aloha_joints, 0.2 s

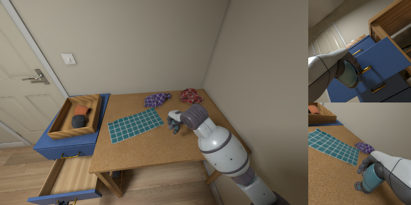R joints 29 31 -22 129 21 -91 28, 573 -164 932, 0 0 -100, 99 16 0, 31, tips 21 33 153, 30 84 155, 6 84 154. L joints -13 32 -7 63 26 58 10, 328 526 548, 81 1 -58, -58 1 -81, 5, tips 23 -51 149, 30 -76 154, 6 -76 154. Torso joints 524. Base. Head -6 41. Camera 167 -9 1506, 75 -8 -66, -10 -99 0
[-0.232, 0.557, -0.121, 1.094, 0.455, 1.017, 0.171, 0.04, 0.023, -0.051, 0.149, 0.030, -0.076, 0.154, 0.006, -0.076, 0.154, 0.511, 0.540, -0.376, 2.255, 0.371, -1.592, 0.481, 0.26, 0.021, 0.033, 0.153, 0.030, 0.084, 0.155, 0.006, 0.084, 0.154, 0.524, 0.000, 0.000, 0.000, -0.101, 0.720]

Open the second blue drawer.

[-0.247, 0.557, -0.119, 1.094, 0.455, 1.029, 0.171, 0.00, 0.024, -0.062, 0.145, 0.029, -0.062, 0.149, 0.006, -0.069, 0.151, 0.512, 0.540, -0.376, 2.257, 0.371, -1.594, 0.481, 0.26, 0.021, 0.033, 0.153, 0.030, 0.084, 0.155, 0.006, 0.084, 0.154, 0.524, 0.000, 0.000, 0.000, -0.102, 0.720]
